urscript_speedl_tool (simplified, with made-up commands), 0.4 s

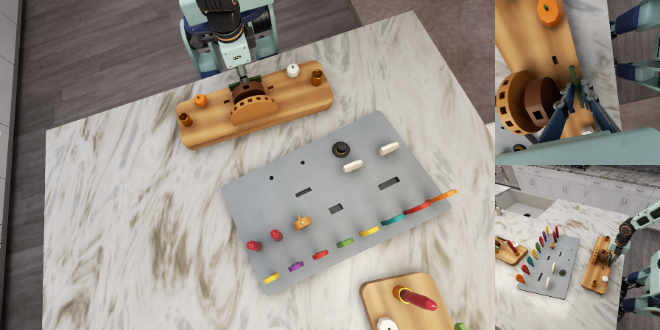R -121 640 463, 0 100 0, -24 0 97, 18. Camera 700, -17 94 31, 98 17 0

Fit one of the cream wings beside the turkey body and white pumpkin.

speedl(in_tool([-0.004, -0.003, -0.078, 0.00, 0.00, 0.00]), a=5)
rq_move(222)
